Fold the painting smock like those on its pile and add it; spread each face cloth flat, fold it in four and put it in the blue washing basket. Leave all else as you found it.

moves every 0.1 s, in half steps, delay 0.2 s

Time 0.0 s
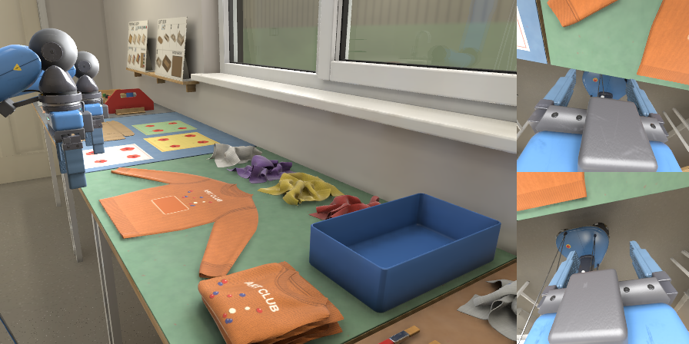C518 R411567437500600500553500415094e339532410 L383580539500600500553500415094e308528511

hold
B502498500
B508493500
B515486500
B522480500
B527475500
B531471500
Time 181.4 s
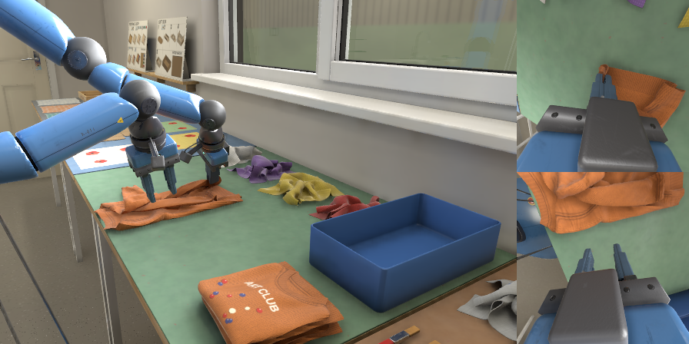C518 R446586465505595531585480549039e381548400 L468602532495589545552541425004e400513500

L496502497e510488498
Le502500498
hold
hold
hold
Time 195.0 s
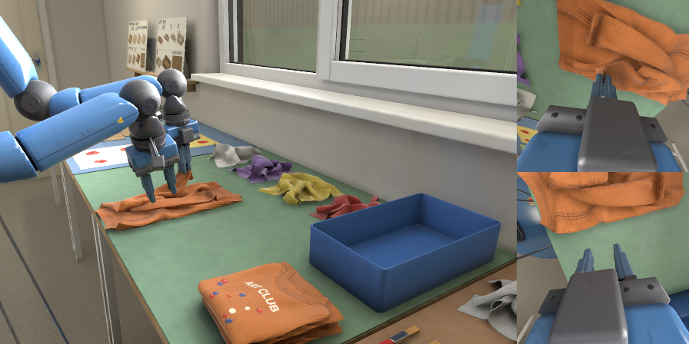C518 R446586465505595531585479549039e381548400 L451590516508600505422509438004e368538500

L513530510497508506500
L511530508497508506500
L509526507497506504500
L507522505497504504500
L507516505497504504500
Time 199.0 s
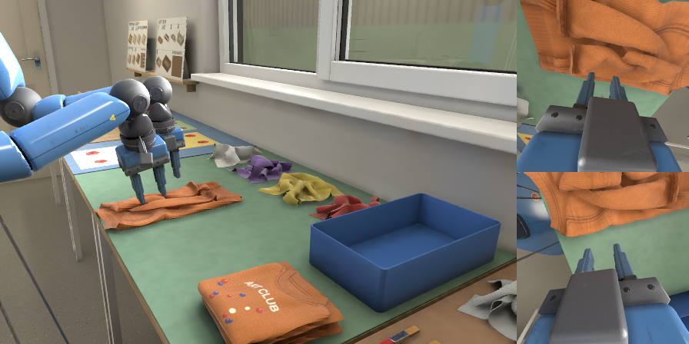C518 R439587466505597525585483551039e380548398 L439593513507600503415508448031e356543499

R473506506492500501500 L444500473
R471508504492500501500 L445500473498500500500
R471508504492500501497 L447500474
R473508504492500501500 L449502474
R477510504494500499500 L453502476
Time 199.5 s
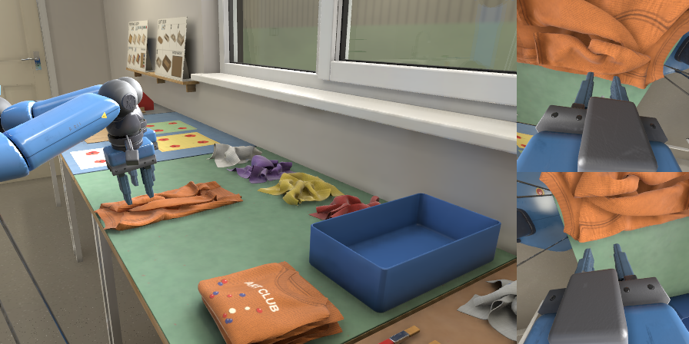C518 R432589468505598517585487552039e380547396 L423593505509600502415509448034e340547495

R479510503494502499500 L459500479
R479510503494500501500 L464500482498500498503
R483510503496500501500 L472500485
R488510502496500501500 L480500489
R490512500 L483504489
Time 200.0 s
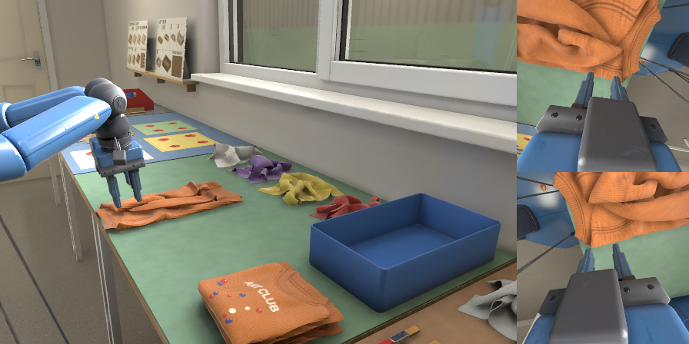C518 R425592469505599511585490552036e381547396 L411593499509600502415509448034e327548494

R492516499 L487510492500500502500
R492520499498500500500 L489518492
R494522501 L491522495
R494522501498500502500 L493524495
R496520499 L493524495498500502500
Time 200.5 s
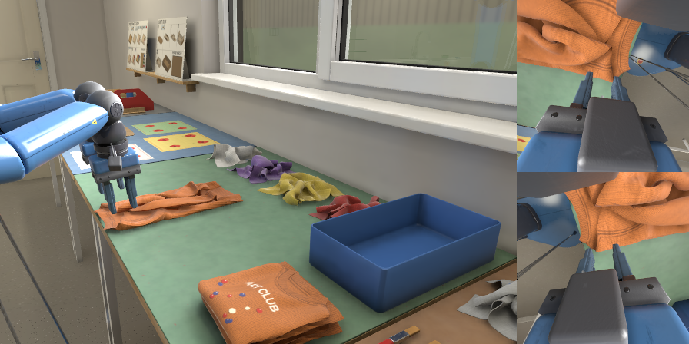C518 R422596469505600508585492552036e381547395 L407596496509600502415508448037e322548494

R498514500 L494518497
R498510500 L496512499
R498504500
hold
hold
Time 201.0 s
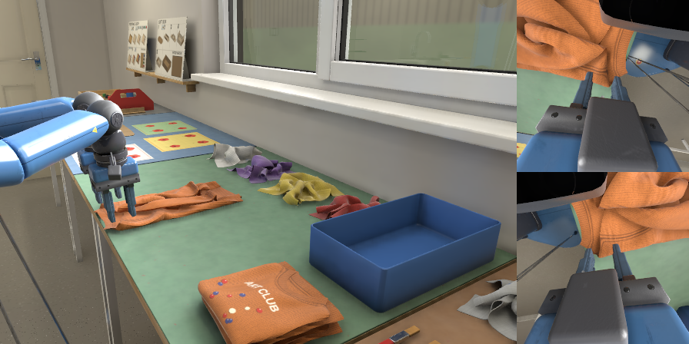C518 R421601469504600507585493552036e381547395 L405601495508600501415507447037e320548494

hold
R500504502 L502504500
R502506502498500500500 L502506500500500502500
R502510500 L502510500502500502500
R502514500498500500500 L504514501502500502500
R504516503498500502500 L504516501
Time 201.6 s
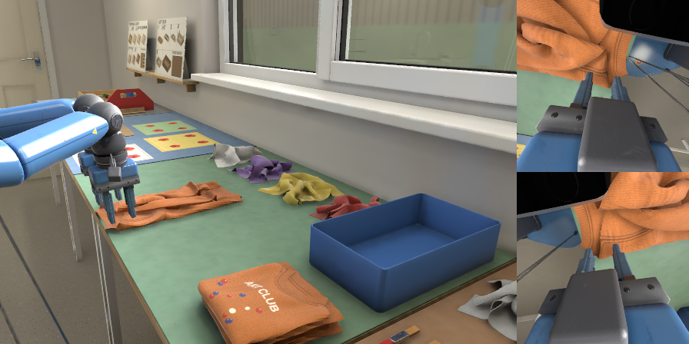C518 R421602469504600506585493552036e381547395 L405602495507600500415507447037e321548494

R504514503498500502500 L504514503500500502500
R502510502498500500500 L502510502
R502508502 L502506500500500502497
L500504500
hold
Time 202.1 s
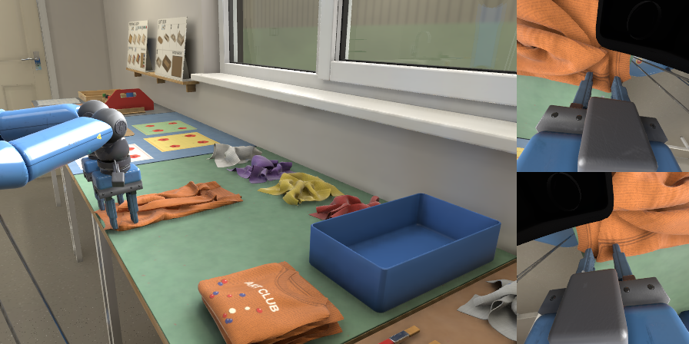C518 R422606470503600504585495553036e382548397 L406606495506600501415505447037e323548494

L500500500502500500496
L500500500502500500490
L500500500500500500503
hold
hold
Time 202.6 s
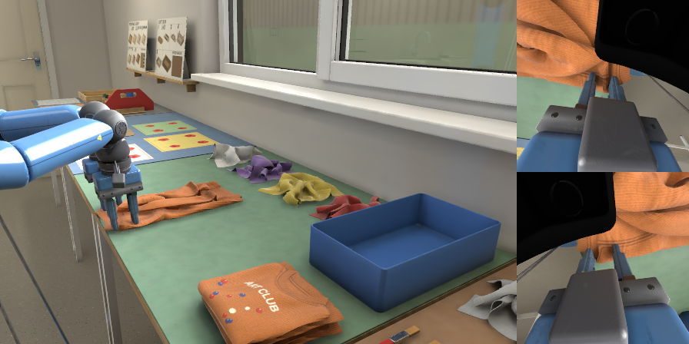C518 R422606470504600504585495553036e382548397 L406607495505600502415505448026e323548494

hold
hold
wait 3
R500502500 L500502500
R500504500
L500502500
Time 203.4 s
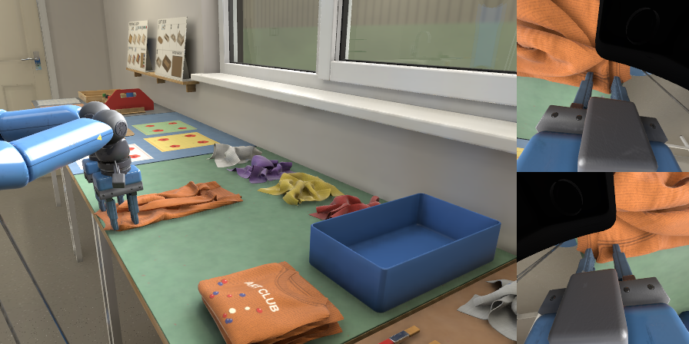C518 R422606470504600504585495553036e382548397 L406607495505600502415505447036e323548494

R500502500 L500502500
L500504500
R500502500500500500492 L500504500500500500492
R502504500 L502502500
R506504503500500500490 L506502503500500500490
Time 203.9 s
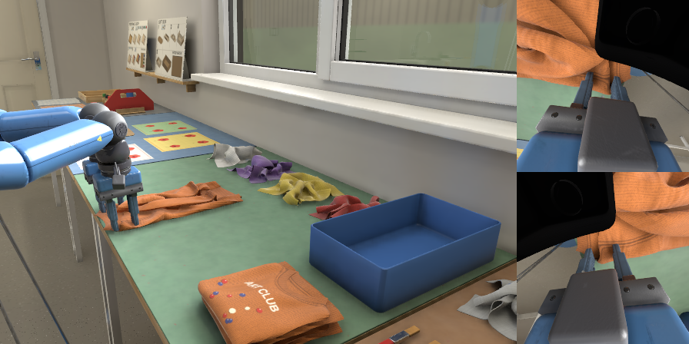C518 R422607470504600504585495553036e382548397 L406607495505600502415505447036e323548494

R507502505 L507504505
R506504503 L505504505
R506504503500500500490 L506504503500500500490
R506504503498500500490 L506504503500500500490
R506504503498500500490 L505504505500500500492
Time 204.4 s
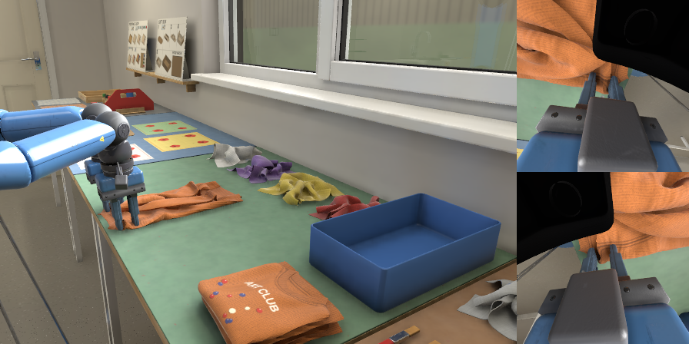C518 R423607471504600505585494553023e382548398 L407607496505600502415505448020e324548494

R506504503500500502492 L505504505500500500492
R506506503500500502493 L505506505500500502495
R506506501500500500495 L505506505500500502495
R504504501 L504504503
hold
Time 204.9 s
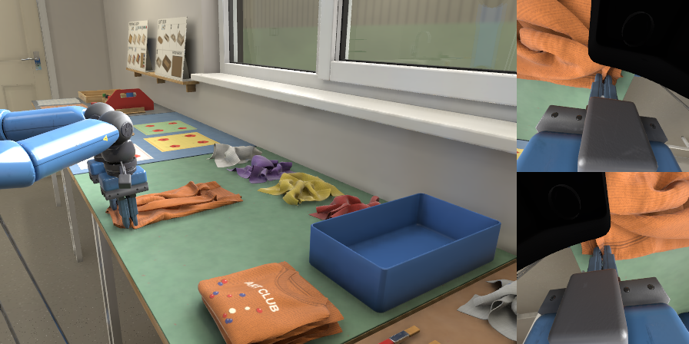C518 R425607472504600504585495552006e383548400 L409607497505600502415505448005e326548494

hold
R500498498 L500498502
R500492498 L499492504
R504486501 L501484504500498498500
R506480503 L506478503
R507472505 L507474505500500498500
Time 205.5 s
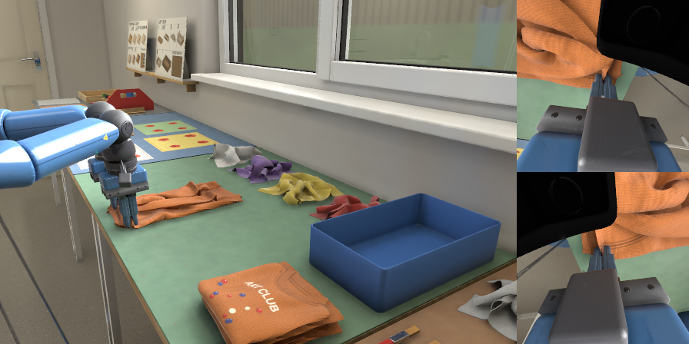C518 R425607471504600504585495552006e383548400 L409607497505600501415505448005e326548494

R511468506500500498500 L511468508
R515466508 L515466508502500498500
R519466511503500496500 L519464511502500498500
R520466511 L520466511503500496500
R520466511501500496500 L520466513
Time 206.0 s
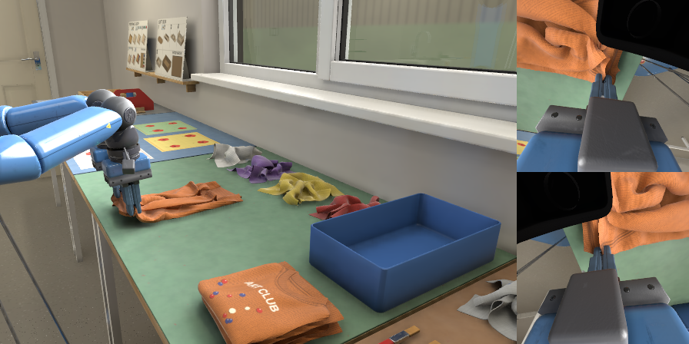C518 R428599473504600505585494552006e384548402 L412599499507600502415507447005e328548494

R518468513 L518468513502500498500
R520470513502500498500 L520470511
R520474513502500498500 L520474511502500498500
R522476514501500496500 L522476514503500496500
R522476514501500496500 L522476516
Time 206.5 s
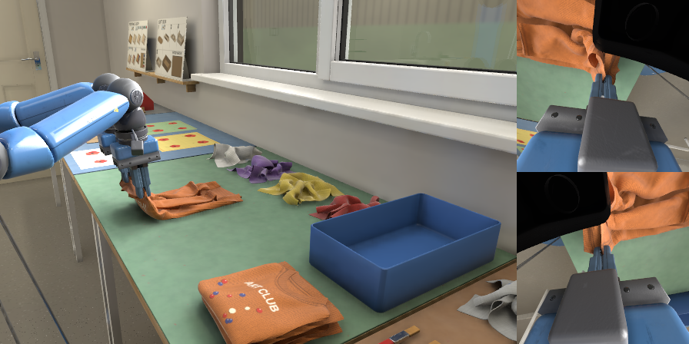C518 R433590476507600507585490552006e387548406 L417590502509600504416510447005e334548495

R524476514 L524476516501500496500
R526476516502500498500 L526476516
R526478516503500496500 L526478516502500498500
R528480516 L525480518502500498500
R528480516500500498500 L527480518503500496500
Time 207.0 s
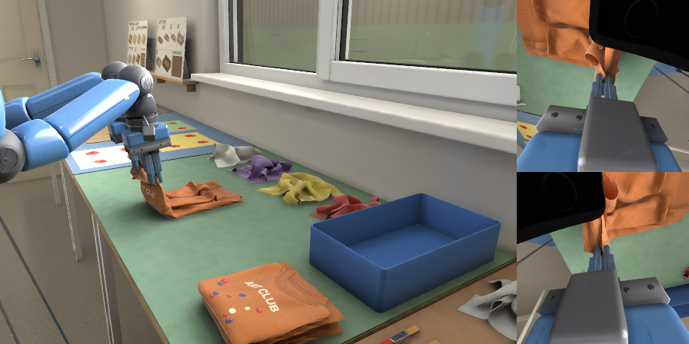C518 R440583480509599508584488552006e391547412 L424583507512599505416513448005e340547496

R527482518500500498500 L529482519
R527486518 L529486519
R528490516500500498500 L528490516500500498500
R530494517 L528494516
R529498519 L527498518
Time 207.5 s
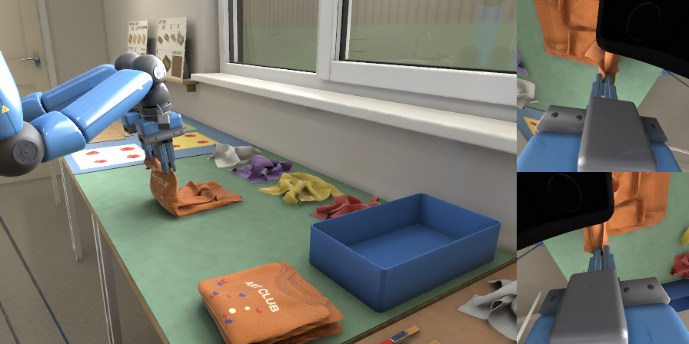C518 R447578485511599509584486552006e397546419 L432578512513599506416515448005e349545497

R529502519500500500500 L529500519500500502500
R531506519500500502500 L531504521499500504500
R531508519497500506500 L531508521497500504500
R531508521497500506500 L531510519497500504500
R531510521497500506500 L531510519497500506500
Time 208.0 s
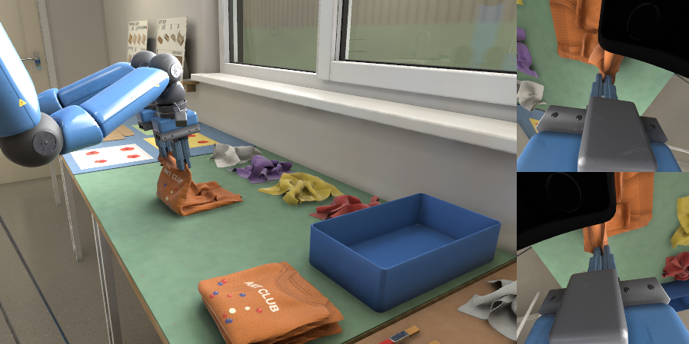C518 R456578491511599509584486552006e402543425 L440578517512599506416514448005e357543500

R529512519497500506500 L531512519497500506500
R530512517497500506500 L529514519497500506500
R526514516497500504500 L526514516497500504500
R522514516497500504500 L522512516497500504500
R520516513497500504500 L518514513497500504500
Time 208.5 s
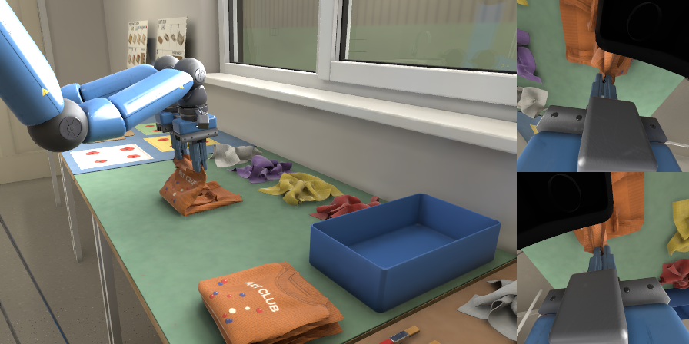C518 R464581496505600506585492552006e411539433 L448581522508600503415508448005e368538503

R519518511 L518518513
R517522511498500502500 L517522511498500502500
R517522511498500502500 L517522511
R517526509 L517526511500500502500
R517528509500500502500 L517528511500500502500
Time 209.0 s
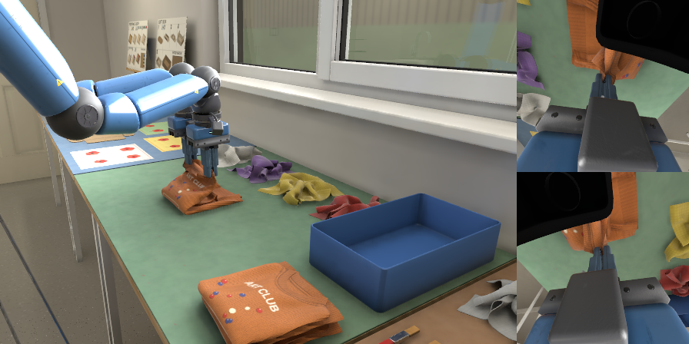C518 R470587500502600503585497552006e416534438 L454587526504600500415503447005e374534506

R515526508 L515526510500500502500
R513524510498500502500 L513524508500500502500
R511522508498500502500 L509522507
R509518505 L507518507498500502500
R506512503 L505512505
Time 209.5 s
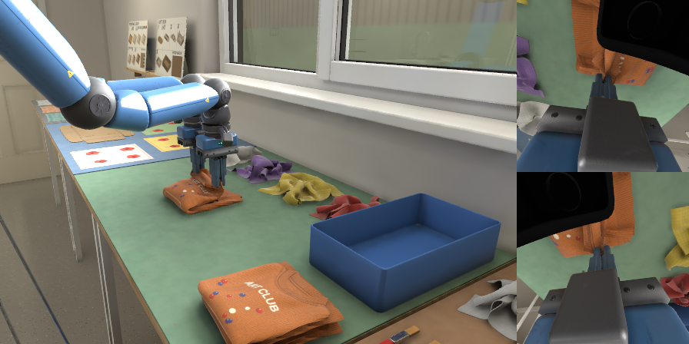C518 R474594503500600501585500552006e421530443 L458594529502600499415501447005e380530508

R504508503500500500500 L506506503
L502504500
hold
hold
hold
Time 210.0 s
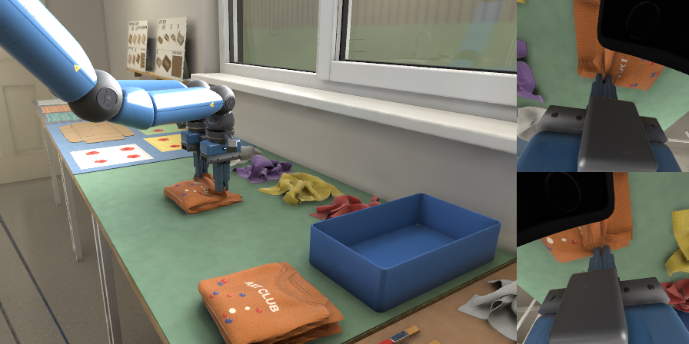C518 R476598504499600501585500552006e423528444 L460598530501600498415500447005e383528510

L498500500
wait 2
R498500498 L498500500
R496500497 L496500497
R493500495 L493500495
R489502492 L489500492
R487502492 L487502492
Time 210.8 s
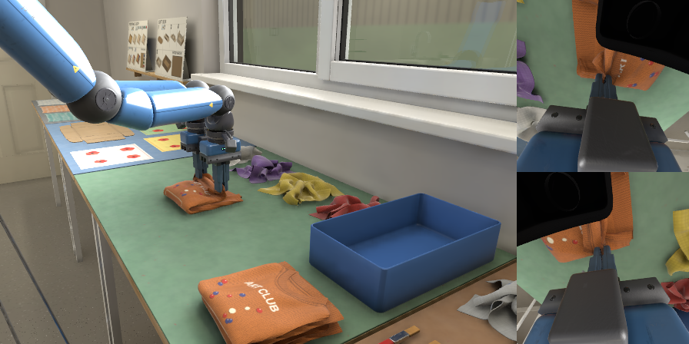C518 R476598503499600501585500552006e423529444 L459598529501600498415500447005e383528509

R487502492 L489502492
R489502492 L489502492
R491502493 L489502494
R493500495 L493502495
R494502497500500502510 L494502497500500500510
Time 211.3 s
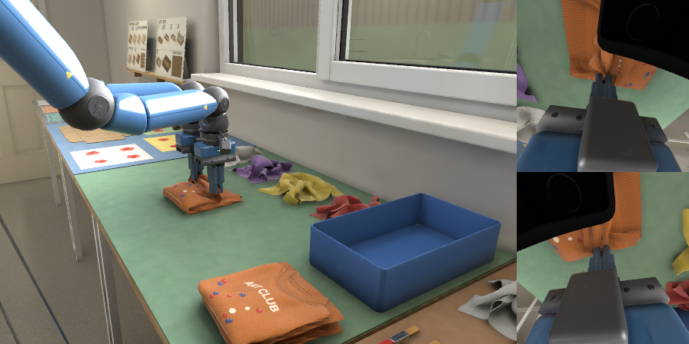C518 R473598501499600501585500552006e420531442 L457598527501600498415500447005e379531508

R496500497500500502506 L496500497500500500507
hold
R500500500
hold
hold
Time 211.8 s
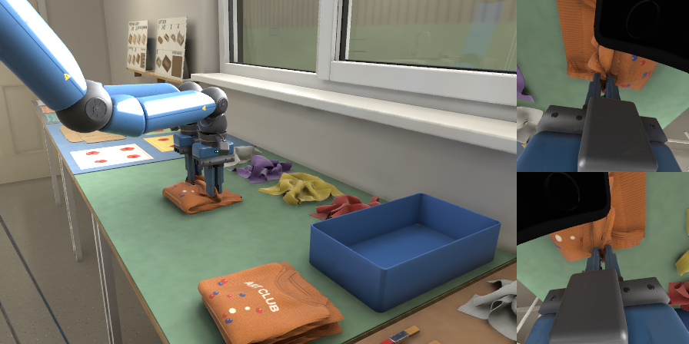C518 R471599500498600501585501552012e419532441 L455599527501600498415500447015e378532507

R500500500500500500512 L500500500500500500511
hold
hold
hold
hold
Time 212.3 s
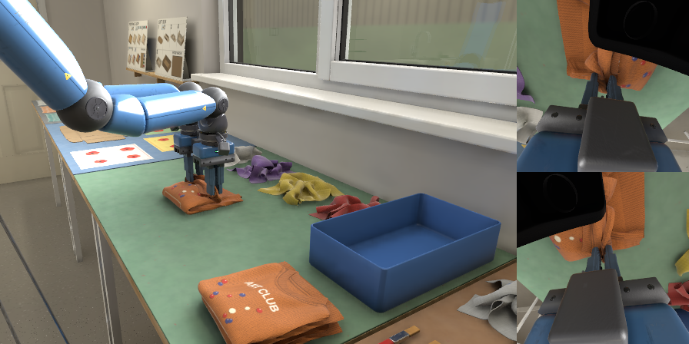C518 R472599501498600501585501552012e419532441 L455599527501600498415500447023e378532507

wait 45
R498498500500500500511 L500498500500500500512
hold
R500500500
hold
hold
hold
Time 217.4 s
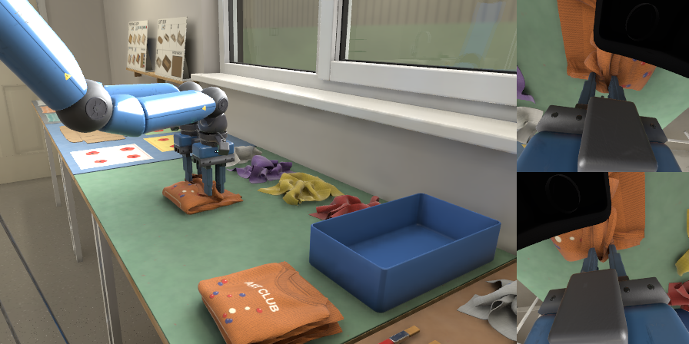C518 R471599501498600501585501552029e419532441 L456599527501600498415500447034e378532507

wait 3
R502500500 L502500502
R504500503 L504500503
R507500505500500498500 L507500505502500498500
R513500508 L513500508
R517500509502500498500 L517500509
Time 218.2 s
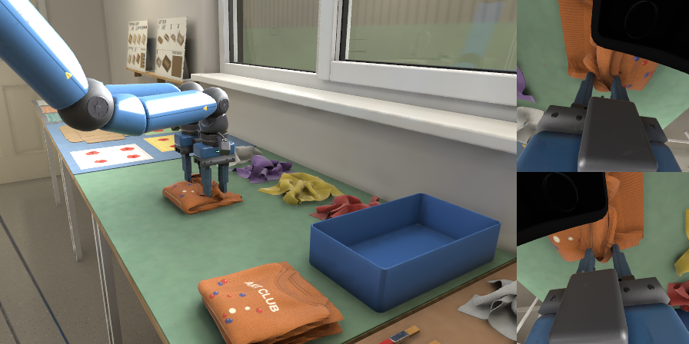C518 R472599501499600501585501552035e420532441 L456599527501600498415500447035e378531508

R519500511503500496500 L519500511500500498500
R520502513 L520502513503500496500
R524502516503500496500 L522502516503500496500
R526500516503500496500 L526500516503500496500
R526500514503500496500 L526500516503500496500
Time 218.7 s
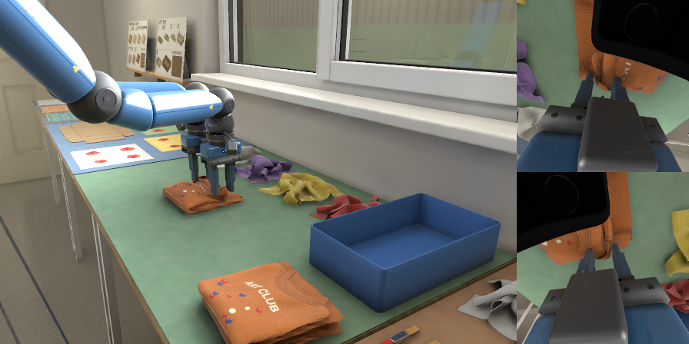C518 R477599504501600503585498552035e423529444 L461599530503600500415503447035e383528509

R526500516503500496500 L526502516503500494500
R526502516503500494500 L528502516503500494500
R526502516503500494500 L526502514503500494500
R526502516503500494500 L526500514503500494500
R524500514503500494500 L524500516503500494500
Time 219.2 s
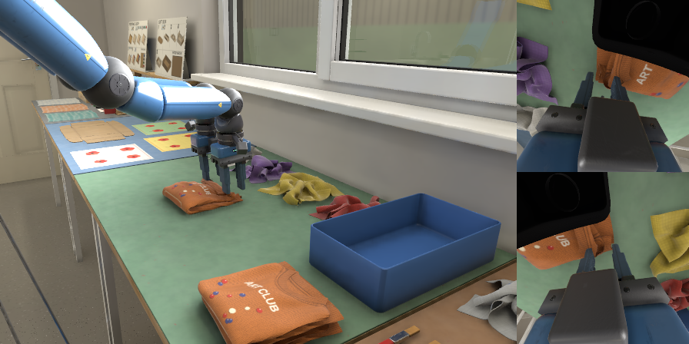C518 R485600509505600505585493552035e428522449 L469600535507600503415508448035e389522512

R522500512505500495500 L522500514503500494500
R519500511505500495500 L519502511505500495500
R517500511503500492500 L517500511505500495500
R511500508503500492500 L511500506503500492500
R507498507505500495500 L509498505503500492500
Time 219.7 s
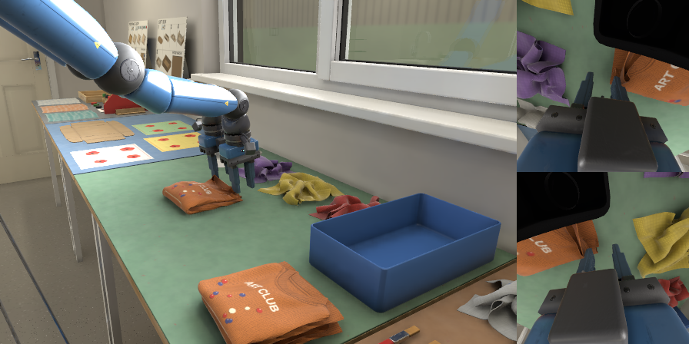C518 R490600512509599508585488552035e432516452 L474600538512599506416513448035e395516514

R505494505505500493500 L505494505505500493500
R506488503506500489500 L504486503508500489500
R502480500508500487500 L502480500508500487500
R502472500510500485500 L502472500508500485500
R502470500508500485500 L502470500508500485500
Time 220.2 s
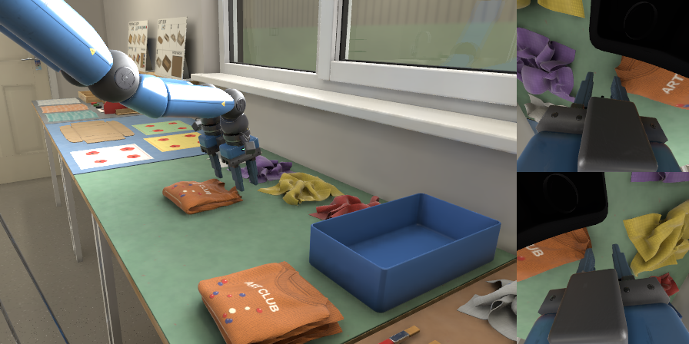C518 R493599514518597513583478551035e430520451 L477599540520597511417523449035e391520513

R502472500508500487500 L500472500508500487500
R502478502506500489500 L502478502508500489500
R500486500503500492500 L502486502505500493500
R500492500503500496500 L500492500
hold
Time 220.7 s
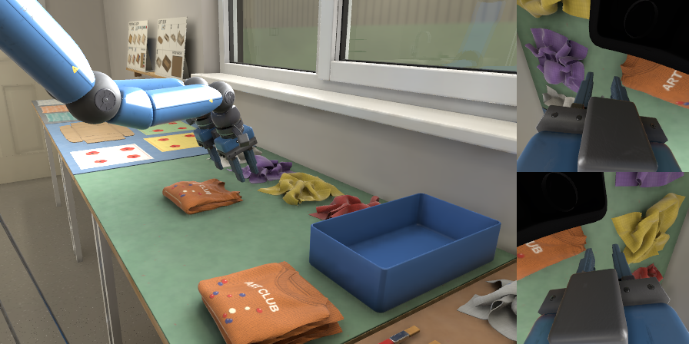C518 R493591514530593520579464549035e423529444 L477592540532593518421537451035e382529509

L500500500
hold
R498500500500500500503 L500498500500500500503
R494498497 L496496497500500498500
R491494495500500498505 L491496495500500498505
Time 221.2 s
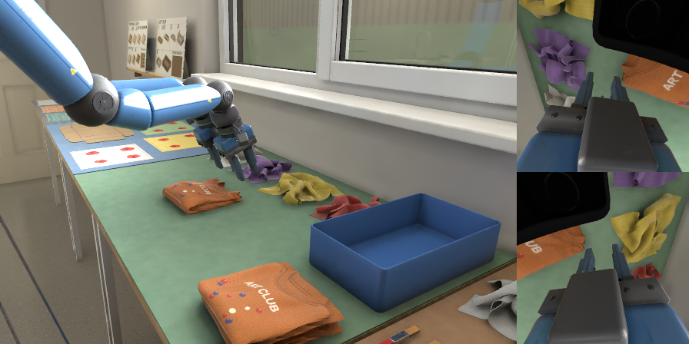C518 R493591514531593521579463549035e422530443 L477591540533593518421537451035e381529509

R483490491 L483492489
R476488486502500498503 L478488484502500498504
R473486482503500496500 L471486481503500496500
R467484479503500496500 L465484478503500496500
R463482478503500494500 L463482478503500494500
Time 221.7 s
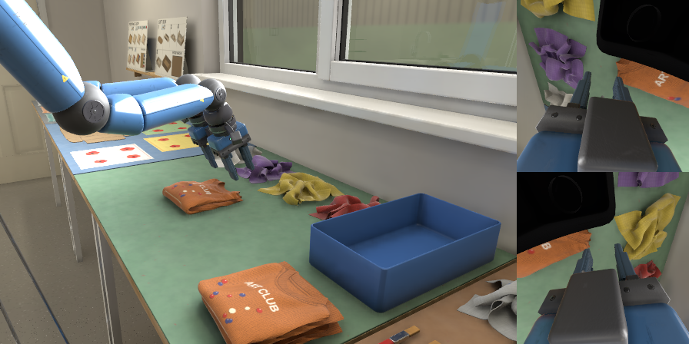C518 R489589512532592522578461548043e418533440 L473589538534592519422539452043e377533507

R461484476503500494505 L461484476503500494505
R461486476503500494500 L461486476503500494500
R461488476503500494500 L463488476503500496500
R463490476503500496500 L465492478503498496500
R467494479503502496503 L465494478503498494503
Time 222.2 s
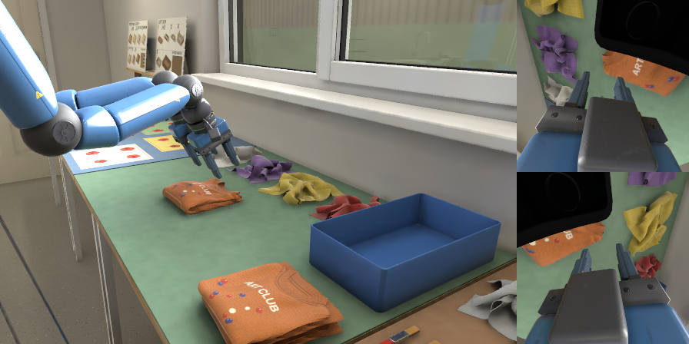C518 R479584505537590525576456547048e408540430 L463585531539590522424544453048e364540502

R467500481505502495500 L465498478503500494500
R467502481505500493500 L467502479503500494500
R465504478503500492500 L465504478505500493500
R463506476503500492500 L463504478505500493500
R461508476505500493500 L461506476505500493500
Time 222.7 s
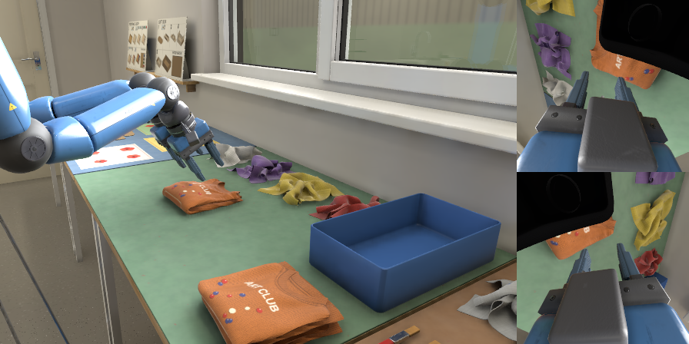C518 R469584499542587528574450545051e398545421 L453584525543587525427550454051e351545498

R461508476505500491503 L461508476505500491503
R461510476505500491500 L463510476505500491500
R463510478505500493500 L465512478505500491504
R467512481505500493500 L467512479505500493500
R471512481505500493505 L469512481503500492500
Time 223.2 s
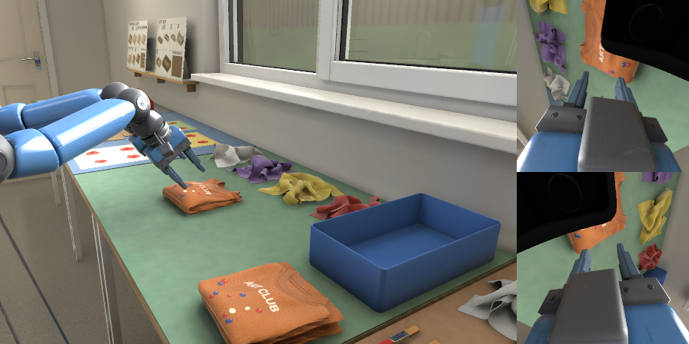C518 R459586492549581532570442542051e388548408 L443586519550581529431558456054e336548495

R474514484505500495500 L474512484503500492500
R478512486503500494500 L478514488503500494500
R483512491 L485514492
R491514495500500498500 L491514495502500498500
R498516498 L498514498
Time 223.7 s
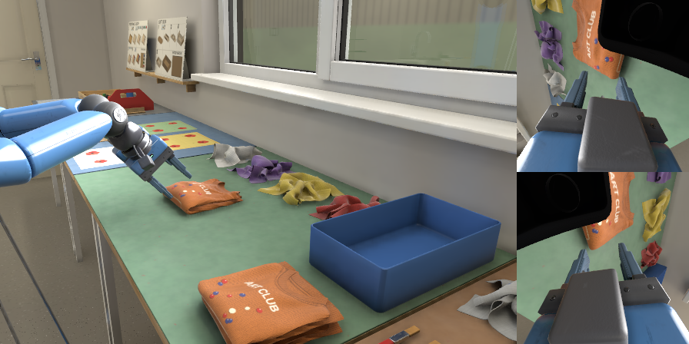C518 R451589488553577534566436540056e382548398 L435590514555577532435564458055e324548494

R504516501 L502516500
R508516503 L506518503
R507520505 L507520505
R509520507 L511520508
R511520508 L511520508
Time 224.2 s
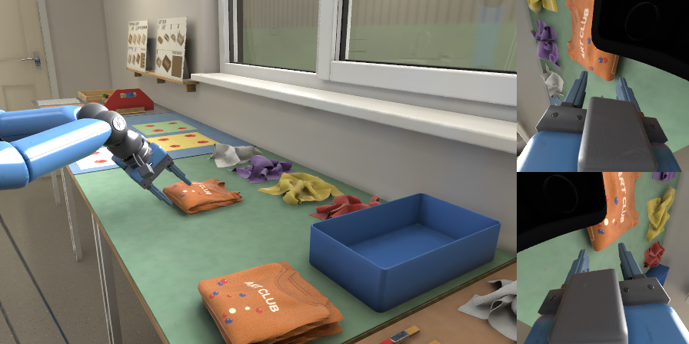C518 R451594488554577535566436540056e382548397 L435594514556576533435564459055e322548494

R511522506 L511520506
R511520506 L511520506
R509516505 L509518505
R507514505 L507514505
R506510503 L505510505
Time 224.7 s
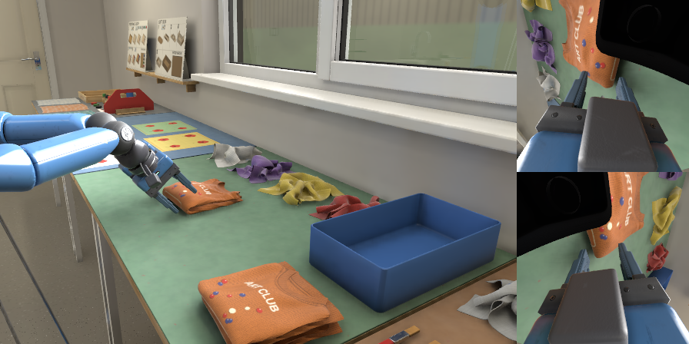C518 R455600490554577535566436540056e383548400 L439600516556576533435565459055e326548494

R504506503 L506506503
R502502502
hold
hold
R504500501502498498493 L502498502500500500494
R506500503502498498486 L504498503500502500488
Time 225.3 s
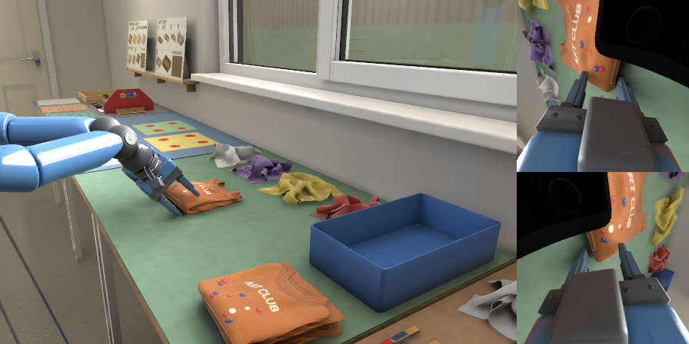C518 R456602491554577535566436540056e384548402 L440602517556576533435564459055e328548494

R506500503500500500500 L506500503
R506500503500500500478 L504500503500500500480
R504500501 L502500502
R502500500500500500491 L500502500500500500472
R500502500 L500504500
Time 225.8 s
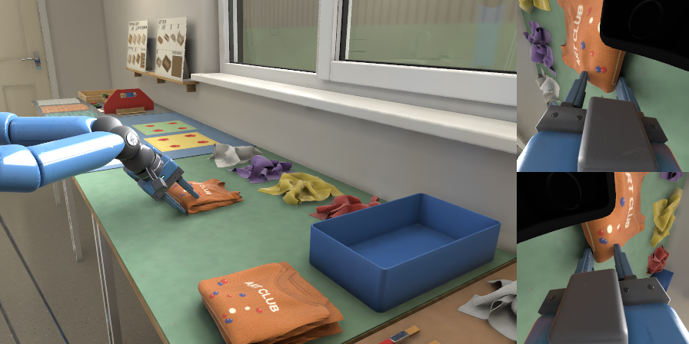C518 R457602491554576536565435540034e385548402 L441602517556576532435564460055e329548494

R498506500500500500492 L498504500500500500490
R498506500 L498506500500500500490
R498506500500500500494 L498506498500500500490
R498506498 L498506498500500500490
R498506498500500500495 L498506500500500500490
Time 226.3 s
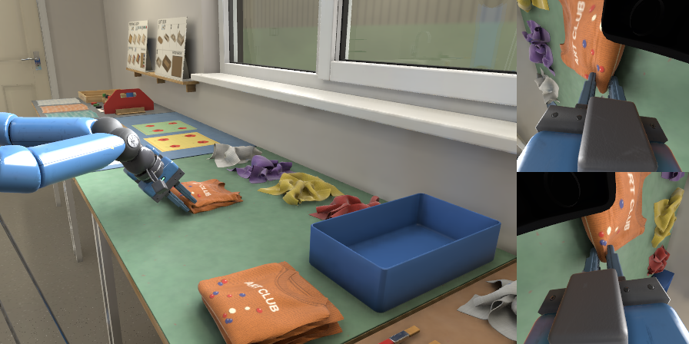C518 R457603491554576536565435540017e385548402 L441603518556576532435564460027e329548494

R498506498 L498504500500500500490
R496506497500500500495 L496504497500500500491
R496504497500500500495 L496504497500500500491
R498504498 L498504500500500500491
L500502500500500500490
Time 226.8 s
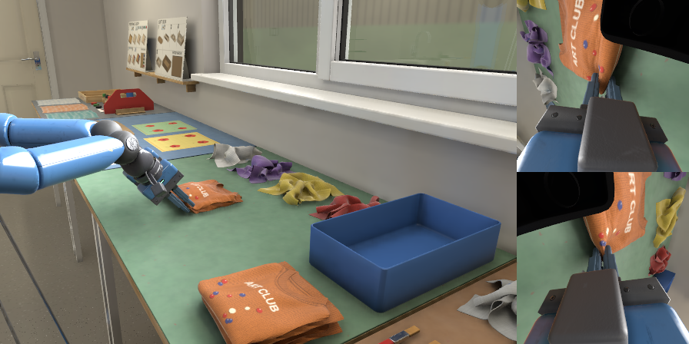C518 R456605491554576536565435540008e384548402 L440605517556576532435565460017e328548494

L500500500500500500490
L500500500500500500494
L500502500500500502493
L500500500500500500495
L500500500500500500495
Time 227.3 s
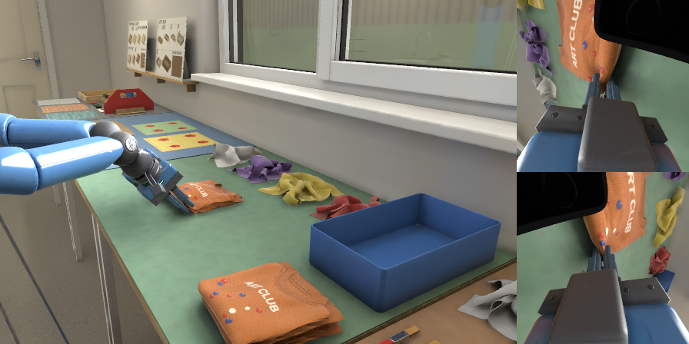C518 R456605491554576536565435539008e384548401 L440605517556576532435565460010e328548494

L500500500500500500495
hold
hold
hold
hold
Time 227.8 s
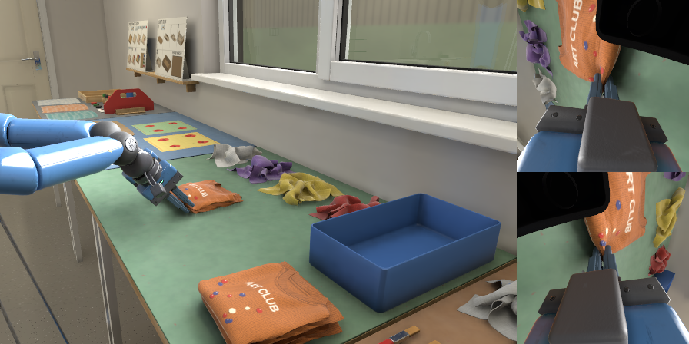C518 R456605491554576536565435539008e384548401 L440605517556576532435565459009e328548494

R500500500 L502496502
R502494500500500500500 L504492503
R504484503500500498500 L506482503502500498500
R508476503501502496500 L507474505503500496500
R509468505503502496500 L509468505503500494500
R509464507503500496500 L511462508503500492500
